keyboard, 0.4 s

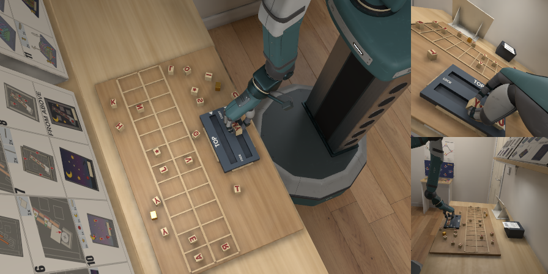R 119 1152 518, 5 98 -17, -94 -1 -33, 8, tips 15 30 124, 16 62 125, 6 44 71. Base. Camera 1206, 2 92 39, 100 -2 0

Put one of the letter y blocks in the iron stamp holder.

> a1 f7 w2 x8
